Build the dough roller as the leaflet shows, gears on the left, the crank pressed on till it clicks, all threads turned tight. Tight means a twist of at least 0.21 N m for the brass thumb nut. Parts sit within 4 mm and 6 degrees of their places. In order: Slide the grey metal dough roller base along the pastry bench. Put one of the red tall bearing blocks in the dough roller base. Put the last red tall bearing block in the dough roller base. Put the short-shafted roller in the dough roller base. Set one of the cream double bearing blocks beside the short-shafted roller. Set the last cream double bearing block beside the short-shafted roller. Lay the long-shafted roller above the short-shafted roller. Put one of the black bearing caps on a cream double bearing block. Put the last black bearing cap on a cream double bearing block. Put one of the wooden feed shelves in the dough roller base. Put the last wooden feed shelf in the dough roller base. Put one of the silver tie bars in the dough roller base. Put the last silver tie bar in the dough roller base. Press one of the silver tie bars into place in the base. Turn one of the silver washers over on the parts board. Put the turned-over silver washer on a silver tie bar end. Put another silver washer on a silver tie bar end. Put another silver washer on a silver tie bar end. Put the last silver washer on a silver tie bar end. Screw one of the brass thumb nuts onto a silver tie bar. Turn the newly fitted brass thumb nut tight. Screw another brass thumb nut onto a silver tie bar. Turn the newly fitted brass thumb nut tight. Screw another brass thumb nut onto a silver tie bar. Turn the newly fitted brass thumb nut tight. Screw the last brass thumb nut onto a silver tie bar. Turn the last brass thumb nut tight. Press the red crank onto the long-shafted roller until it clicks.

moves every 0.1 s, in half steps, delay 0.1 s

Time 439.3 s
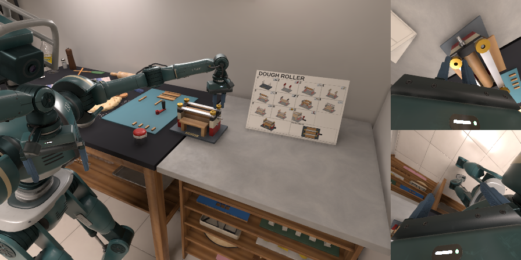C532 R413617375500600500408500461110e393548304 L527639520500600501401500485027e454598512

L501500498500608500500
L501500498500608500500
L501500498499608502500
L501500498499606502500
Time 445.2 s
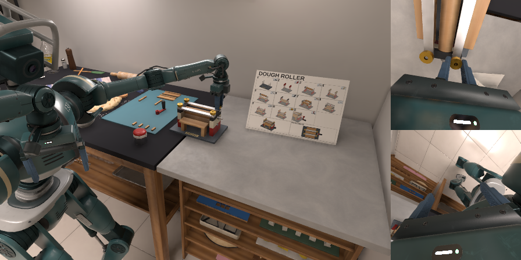C532 R413617375500600500408500461110e393548304 L527640519500600500556500583025e455601512

L500500500500608500500
L500500500500608500500
L500500500500610500500
L502500501500610500500
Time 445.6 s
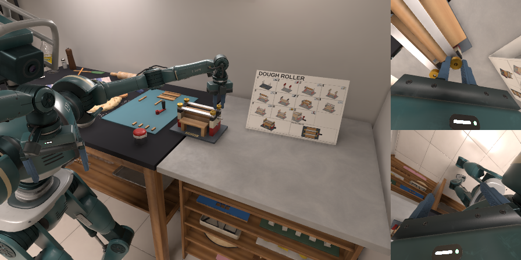C532 R413617375500600500408500461110e393548304 L527640519500600500599500517025e454600512

L502500501500608500500
L502500501500606500500
L502500501500608500500
L502500501500610500500
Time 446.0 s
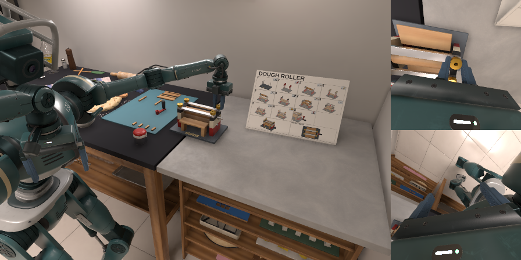C532 R413617375500600500408500461110e393548304 L527640519500600500580500440025e454600512

L502500501500608500500
L502500501500610500500
L502500501500608500500
L503500499500608500500
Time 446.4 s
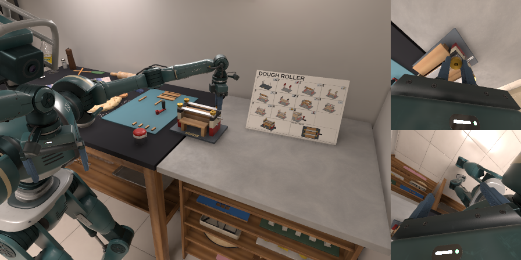C532 R413617375500600500408500461110e393548304 L527640520500600500511500401025e454599512

L503500499500606500500
L503500499500610500500
L503500499500610500500
L503500499500608500500
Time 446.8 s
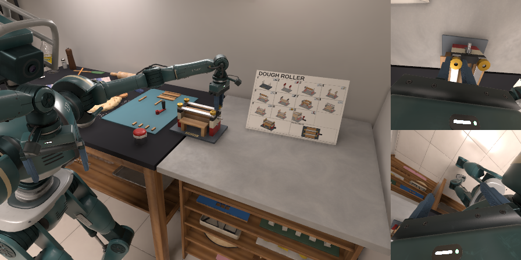C532 R413617375500600500408500461110e393548304 L527640520500600500436500423025e454599512

L503500499500606500500
L501500498500610500500
L501500498500608500500
L501500498500608500500
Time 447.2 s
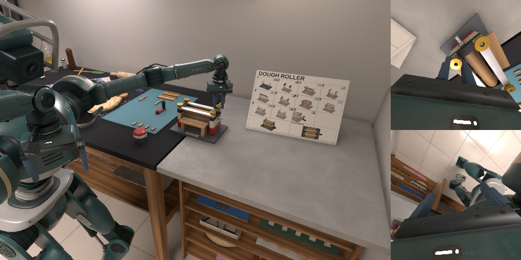C532 R413617375500600500408500461110e393548304 L527640520500600500400500494025e454598512

L501500498500608500500
L501500498500610500500
L501500498500610500500
L501500498500602500500
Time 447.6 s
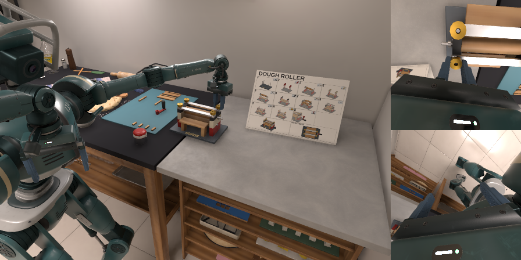C532 R413617375500600500408500461110e393548304 L527640520500600500427499568025e454598512

L500500500500562500500
L500500500500522500500
hold
L500500500500500500500
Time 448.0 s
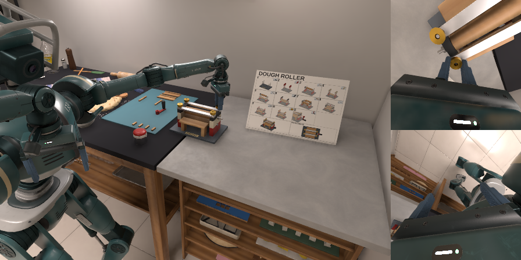C532 R413617375500600500408500461110e393548304 L527640520500600500467499594025e454598512

L500500500500500500511
hold
hold
hold
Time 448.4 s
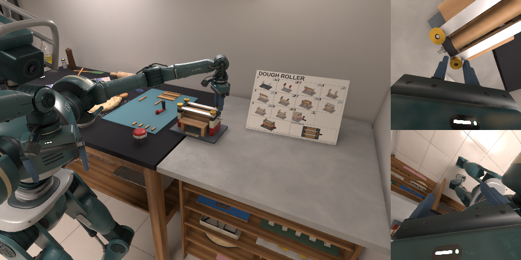C532 R413617375500600500408500461110e393548304 L527640520500600500467499594036e454598512

L500500500500492500500
L500500500500456500500
L500500500500416500500
L498500499500394500500
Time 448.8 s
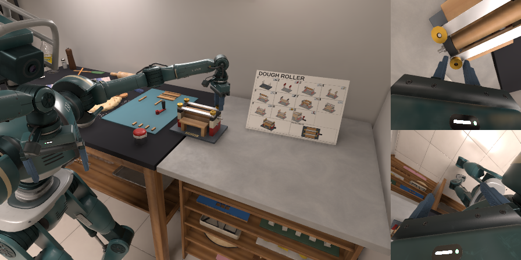C532 R413617375500600500408500461110e393548304 L527640520500600500455499589036e454598512

L498500499500390500500
L500500500500394500500
L502500501500392500500
L500500500500392500500
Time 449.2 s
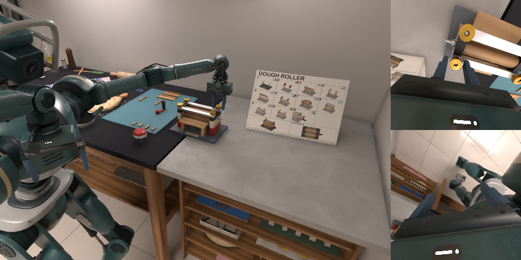C532 R413617375500600500408500461110e393548304 L527640520499600500404499529036e454598512

L500500500500392500500
L500498500500392500500
L500498500501392498500
L500500500501390498500
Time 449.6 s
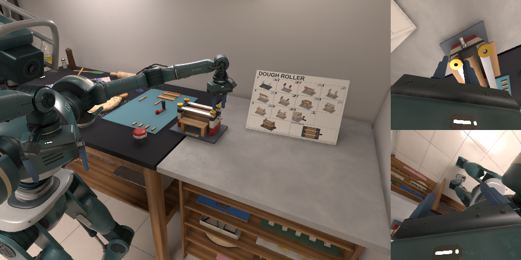C532 R413617375500600500408500461110e393548304 L527640520499600500412499452036e454599512

L500500500500390500500
L500500500500392500500
L500500500500392500500
L500500500500390500500
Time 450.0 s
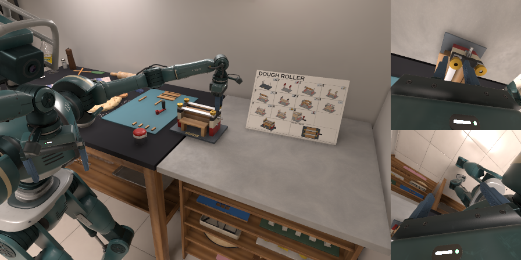C532 R413617375500600500408500461110e393548304 L527640519500600500475500403036e454599512

L500500500500390500500
L500500500500392500500
L500500500500392500500
L500500500500390500500
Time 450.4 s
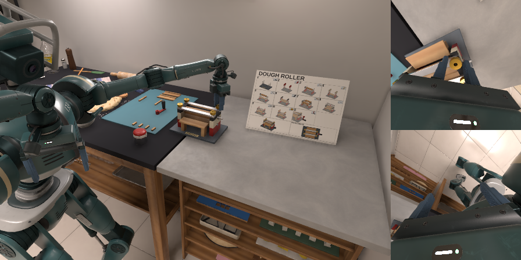C532 R413617375500600500408500461110e393548304 L527640520500600500553500415036e454599512

L500500500500392500500
L500500500500392500500
L500500500500392500500
L500500500500392500500
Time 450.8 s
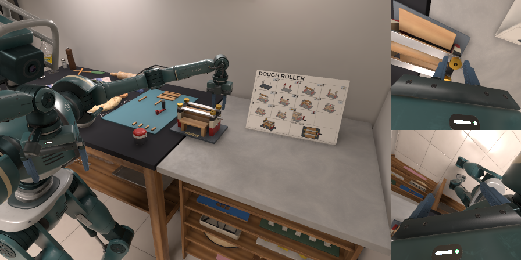C532 R413617375500600500408500461110e393548304 L527640520500600500598500481036e454600512

L500500500500392500500
L500500500500394500500
L500500500500394500500
L500500500500392500500
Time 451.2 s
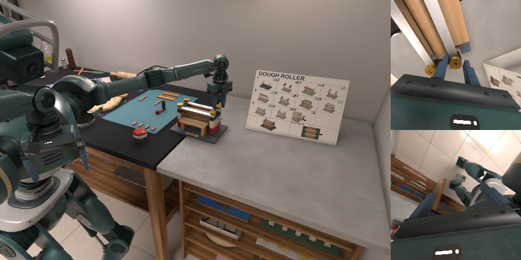C532 R413617375500600500408500461110e393548304 L527640520500600500582500558036e454600512

L500500500500400500500
L500500500500436500500
hold
hold
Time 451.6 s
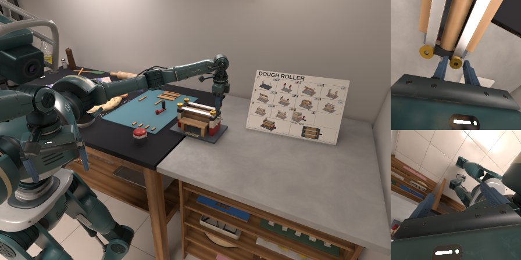C532 R413617375500600500408500461110e393548304 L527640520500600501528500596036e455601512

hold
L500500500500500500464
hold
hold
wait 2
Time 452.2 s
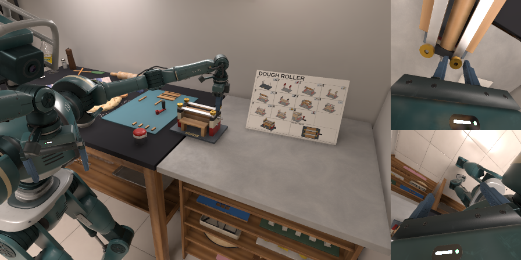C532 R413617375500600500408500461110e393548304 L527640520500600501526500597036e455601512

hold
hold
hold
L500500500500524500500
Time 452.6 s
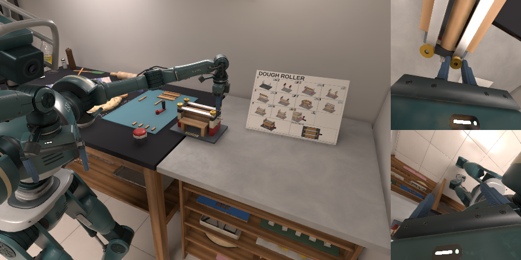C532 R413617375500600500408500461110e393548304 L527640519500600500526500596026e455601512

L500500500500568500500
L500500500500598500500
L500500500500608500500
L500500500500606500500
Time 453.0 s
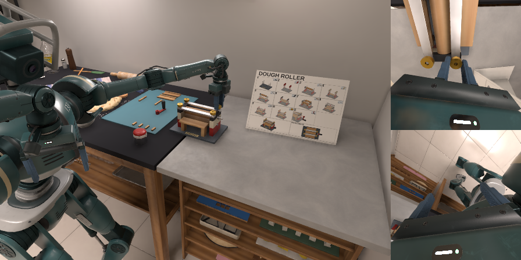C532 R413617375500600500408500461110e393548304 L527640519500600500572500570026e454601512

L500500500500608500500
L500500500500608500500
L502500501500608500500
L502500501500608500500
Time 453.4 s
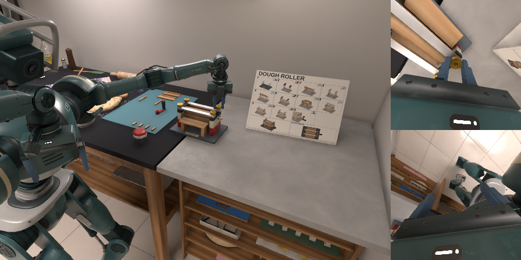C532 R413617375500600500408500461110e393548304 L527640519500600500600500496026e454600512

L502500501500608500500
L500500500500608500500
L500500500500606500500
L500500500500610500500
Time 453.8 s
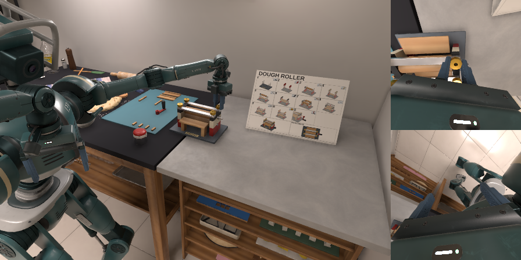C532 R413617375500600500408500461110e393548304 L527640520500600500566500425025e454600512

L500500500500610500500
L500500500500608500500
L500500500500608500500
L500500500500608500500
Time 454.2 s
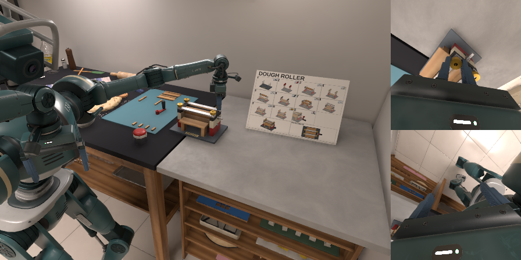C532 R413617375500600500408500461110e393548304 L527640520500600500491500400025e454599512

L500500500500608500500
L500500500500610500500
L500500500500610500500
L500500500500608500500
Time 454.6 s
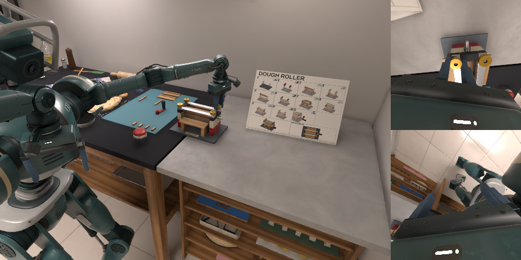C532 R413617375500600500408500461110e393548304 L527640519500600500422500438025e454599512

L500500500500608500500
L500500500500606500500
L500500500500610500500
L500500500500610500500
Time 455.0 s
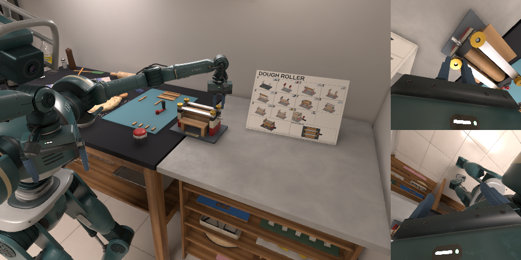C532 R413617375500600500408500461110e393548304 L527640519500600500401500513025e454599512

L502500501500610500500
L502500501500608500500
L502500501500608500500
L502500501500582500500
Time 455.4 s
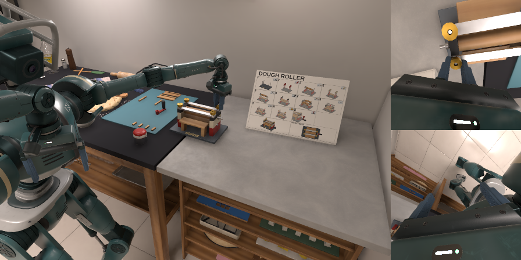C532 R413617375500600500408500461110e393548304 L527640520500600500442500581025e454598512

L502500501500542500500
hold
hold
L502500501500500500511
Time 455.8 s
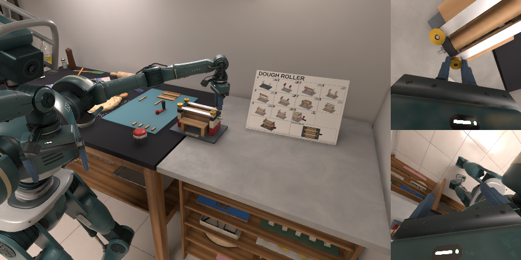C532 R413617375500600500408500461110e393548304 L527640520500600500467500595025e454598513

hold
L500500500
hold
L498500499500492500500
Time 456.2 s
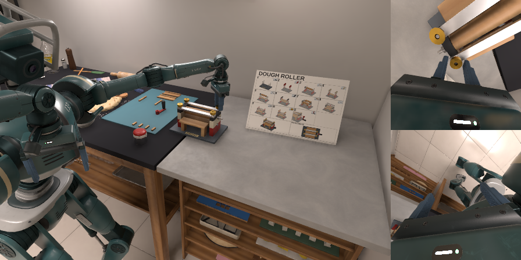C532 R413617375500600500408500461110e393548304 L527640520500600500468500595036e454598512

L500502500500454500500
L500502500500414500500
L500500500500396500500
L500500500500392500500
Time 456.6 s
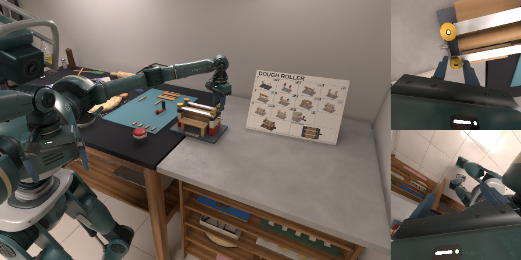C532 R413617375500600500408500461110e393548304 L527640519500600500431500573036e454598513

L500500500500390500500
L500500500500390500500
L500500500500390500500
L500500500500392500500
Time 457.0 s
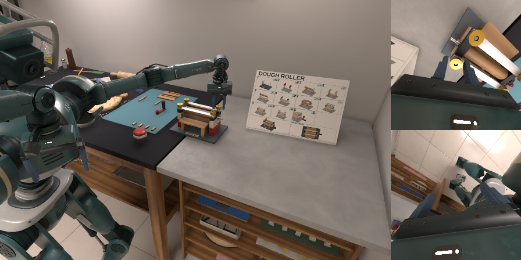C532 R413617375500600500408500461110e393548304 L527640520499600500400500499036e454599512

L500500500500394500500
L501500498500394500500
L501500498500390500500
L500500500500392500500
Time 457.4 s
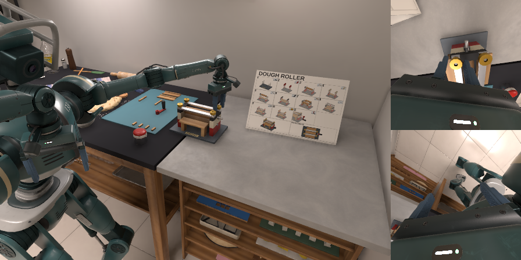C532 R413617375500600500408500461110e393548304 L527640519499600500431500428036e454599512

L500500500500392500500
L500500500500392500500
L500500500502392501500
L499500502502392501500
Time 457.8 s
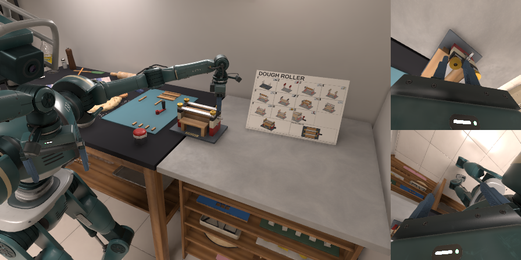C532 R413617375500600500408500461110e393548304 L527640519499600500506500400036e454599512

L500500500501392498500
L500500500501392498500
L500500500500392500500
L500500500500392500500
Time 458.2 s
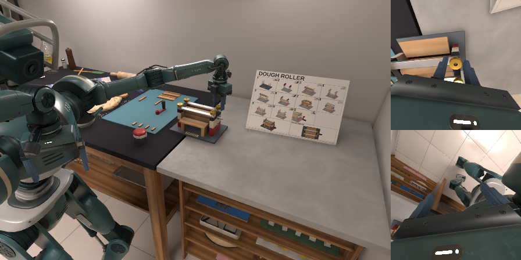C532 R413617375500600500408500461110e393548304 L527640520500600501576500436036e454600512

L500500500500392500500
L500500500500392500500
L500500500500392500500
L500500500500394500500
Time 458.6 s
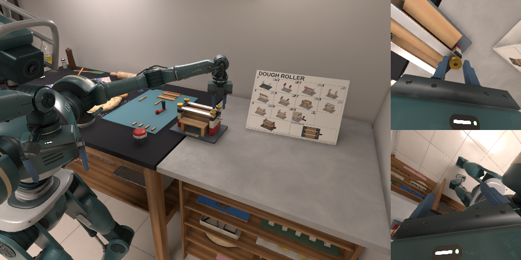C532 R413617375500600500408500461110e393548304 L527640519500600500599500512036e454600512

L500500500500394500500
L500500500500390500500
L500500500500390500500
L500500500500400500500
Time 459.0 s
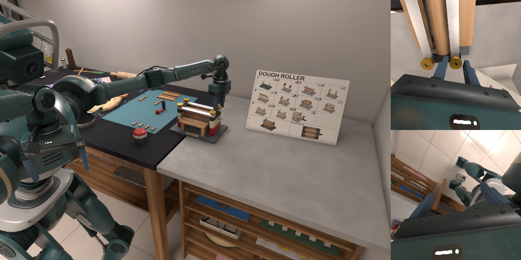C532 R413617375500600500408500461110e393548304 L527640520500600500560500580036e455601512

L500500500500438500500
hold
hold
L500500500500500500500
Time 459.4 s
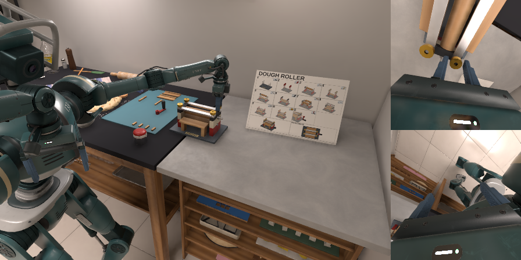C532 R413617375500600500408500461110e393548304 L527640519500600500526500597036e455601511

hold
hold
L500500500500500500464
hold
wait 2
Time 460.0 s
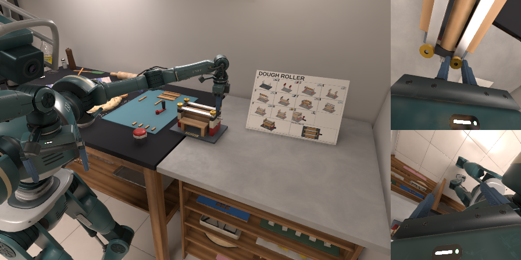C532 R413617375500600500408500461110e393548304 L527640519500600500526500597027e455601511

L500500500500508500500
L500500500500546500500
L500500500500586500500
L500500500500604500500
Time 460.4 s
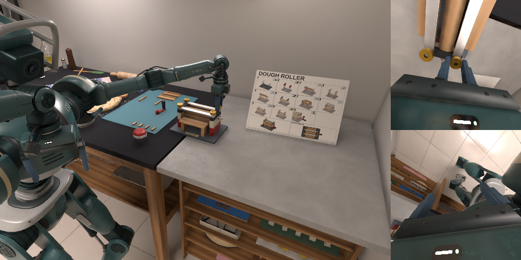C532 R413617375500600500408500461110e393548304 L527640519500600500548500588026e455601511

L500500500500608500500
L500500500500608500500
L500500500500608500500
L500500500500606500500
